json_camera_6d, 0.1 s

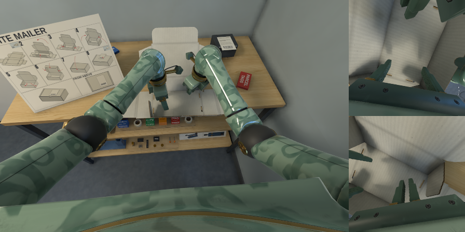R 75 -114 687, -17 34 93, 74 -58 35, 11. L -43 -73 674, 14 49 86, 15 85 -51, 80. Base. Camera 1405, 0 -51 -86
{"right": {"position": [0.075, -0.114, 0.687], "rotation": [-0.653, -0.742, 0.151, 0.738, -0.579, 0.346], "gripper": 0.011}, "left": {"position": [-0.043, -0.073, 0.674], "rotation": [0.979, -0.197, -0.048, 0.146, 0.848, -0.509], "gripper": 0.080}, "base": [0.000, 0.000, 0.000]}

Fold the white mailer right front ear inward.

{"right": {"position": [0.084, -0.123, 0.643], "rotation": [-0.568, -0.808, 0.157, 0.805, -0.505, 0.312], "gripper": 0.001}, "left": {"position": [-0.039, -0.066, 0.693], "rotation": [0.988, -0.123, -0.093, 0.059, 0.860, -0.507], "gripper": 0.080}, "base": [0.000, 0.000, 0.000]}
